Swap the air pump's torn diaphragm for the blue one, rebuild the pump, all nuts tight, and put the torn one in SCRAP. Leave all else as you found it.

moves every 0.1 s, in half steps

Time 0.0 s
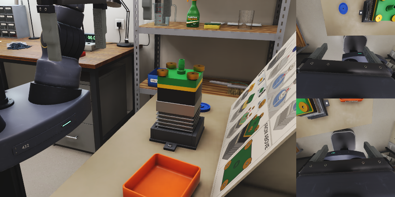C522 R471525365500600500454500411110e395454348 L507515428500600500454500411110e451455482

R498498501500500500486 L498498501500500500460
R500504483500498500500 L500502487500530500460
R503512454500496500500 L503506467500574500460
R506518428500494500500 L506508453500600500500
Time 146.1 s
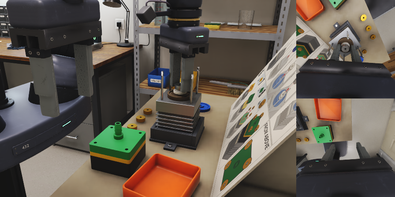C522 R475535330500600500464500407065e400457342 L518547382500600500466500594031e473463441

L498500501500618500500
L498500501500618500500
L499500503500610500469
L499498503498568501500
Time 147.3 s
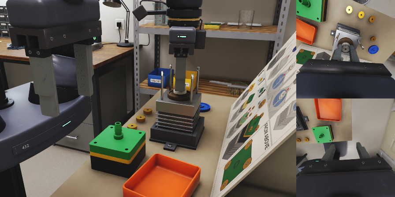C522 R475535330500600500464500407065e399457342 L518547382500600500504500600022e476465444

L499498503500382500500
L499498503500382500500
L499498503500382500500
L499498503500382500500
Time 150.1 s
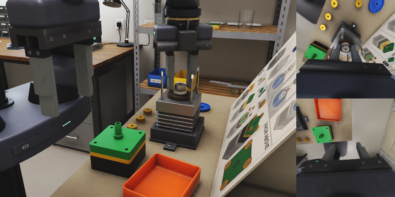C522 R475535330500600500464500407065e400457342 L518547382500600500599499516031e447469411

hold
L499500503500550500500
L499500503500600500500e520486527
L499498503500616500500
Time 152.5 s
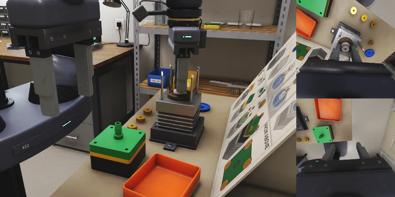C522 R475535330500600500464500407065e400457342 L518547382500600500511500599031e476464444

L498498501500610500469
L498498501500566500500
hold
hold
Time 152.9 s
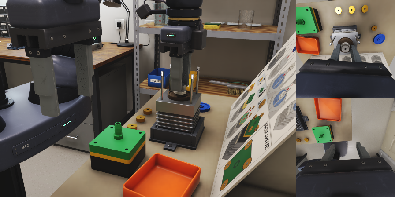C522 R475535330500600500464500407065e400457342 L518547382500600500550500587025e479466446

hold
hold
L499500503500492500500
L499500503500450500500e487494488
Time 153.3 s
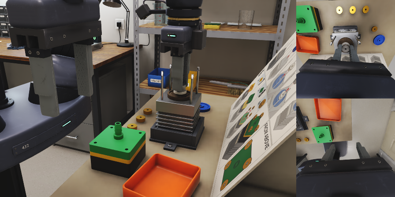C522 R475535330500600500464500407065e400457342 L518547382500600500542500591022e479465446

L499500503500406500500
L499500503500388500500
L499500503500384500500
L499500503500382500500
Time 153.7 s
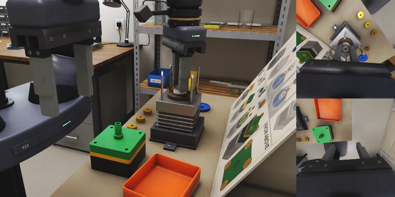C522 R475535330500600500464500407065e400456342 L518547382500600500460500591022e474464442

L499500503500382500500
L499500503500384500500
L499500503500382500500e473496474
L499500503500382500500
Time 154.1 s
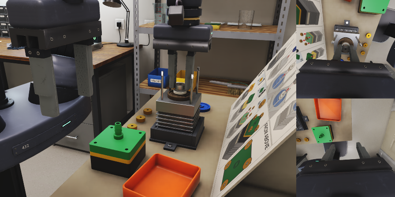C522 R475535330500600500464500407065e400457342 L518547382500600499407500536022e469462438

L499500503500384500500
L497500503501384502500
L497500503501384502500
L497500503501384502500
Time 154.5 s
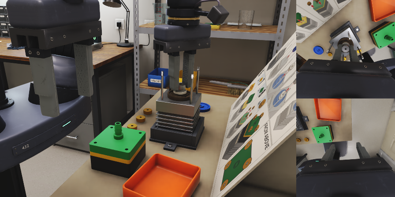C522 R475535330500600500464500407065e400457342 L518547382500600499413500450022e464462433

L497500503500382500500e475502467
L497500503500380500500
L497500503501384502500
L497500503501382502500
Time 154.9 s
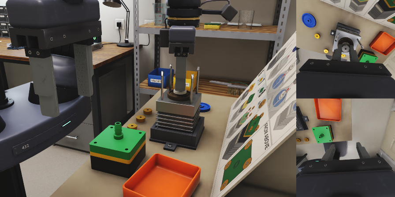C522 R475535330500600500464500407065e400457342 L518547382500600500495500400022e459462427

L497500503500382500500
L497500503500380500500e473512461
L497500503500382500500
L497500503500382500500
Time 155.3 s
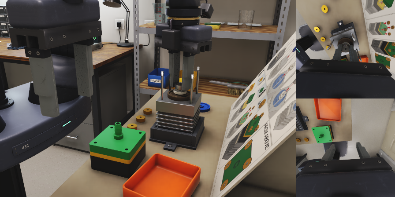C522 R475535330500600500464500407065e400457342 L518547382500600500568500427022e453464419

L499500503500382500500
L499500503500384500500
L498500501500392500510e479524461
L498500501500430500500
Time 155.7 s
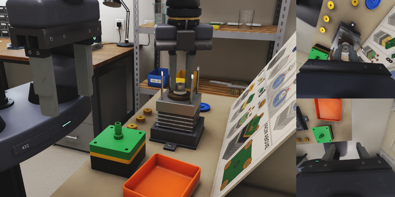C522 R475535330500600500464500407065e400457342 L518547382500600500599500511021e448468412

L499500503500476500500
L499500503
L499498503500510500500
L498498501500550500500
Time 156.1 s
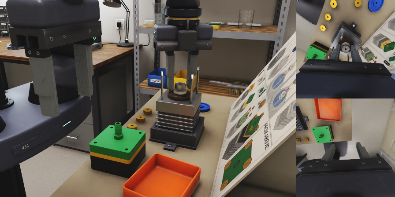C522 R475535330500600500464500407065e400457342 L518547382500600500600500508032e448469411

L499498503500594500500
L499498503500614500500
L499498503500616500500e522486530
L499498503500618500500
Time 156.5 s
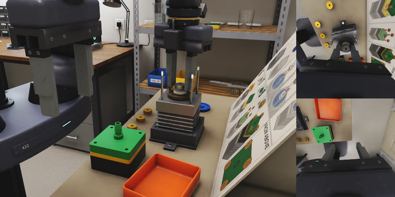C522 R475535330500600500464500407065e400457342 L518547382500600500571500429032e452465418

L499500503500618500500
L498500501500616500500
L498498501500616500500
L501498502498616501500
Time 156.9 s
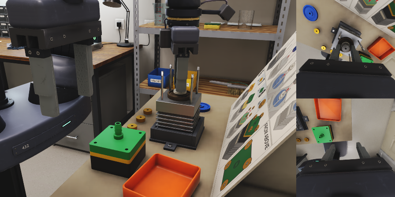C522 R475535330500600500464500407065e400457342 L518547382500600500490500401032e458463426

L501498502500618500500e524496525
L499498503500618500500
L496498501500618500500
L499500503500616500500
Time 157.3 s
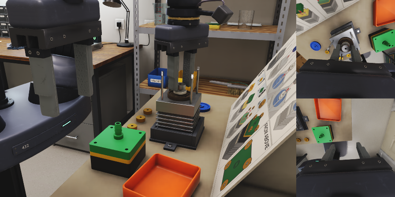C522 R475535330500600500464500407065e400456342 L518547382500600500422500437032e464462432

L499500503500616500500
L498498501500616500500e519504518
L498498501500618500500
L498498501500618500500
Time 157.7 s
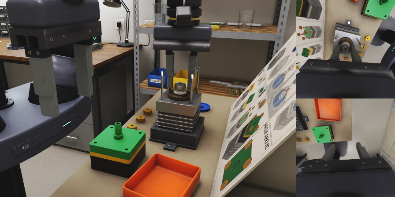C522 R475535330500600500464500407065e400457342 L518547382500600500406500533032e469462437

L499498503500616500500
L499498503500616500500
L498500501498620501500
L498500501498616501500e518506515
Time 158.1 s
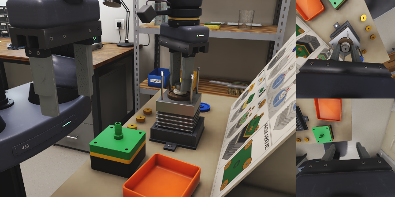C522 R475535330500600500464500407065e399457342 L518547382499600500466500594032e474464442

L499500503500618500500
L498498501499618498500
L498498501499610498468
L499498503500568500500
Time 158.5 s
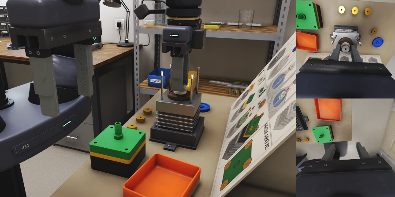C522 R475535330500600500464500407065e399457342 L518547382500600500546500589032e478465445

L499500503500524500500
L498500501
hold
hold
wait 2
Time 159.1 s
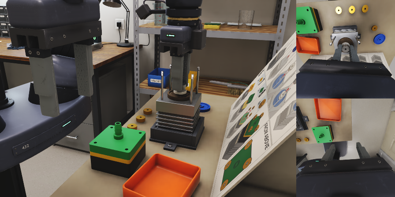C522 R475535330500600500464500407065e400457342 L518547382500600500550500587022e478465446

L499498503500450500500
L499498503500400500500
L499498503500384500500
L499498503500384500500e477492478
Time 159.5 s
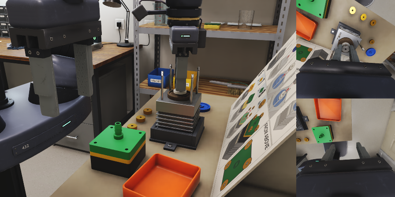C522 R475535330500600500464500407065e399457342 L518547382500600500492500600022e476464444

L499498503500384500500
L499498503500382500500
L499498503500380500500
L499498503500382500500
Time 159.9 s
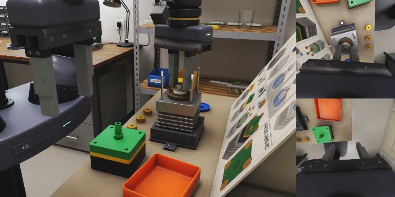C522 R475535330500600500464500407065e400457342 L518547382500600500424500565022e471463439

L499498503500384500500e476496475
L499498503500382500500
L497498503501384502500
L497498503501382502500
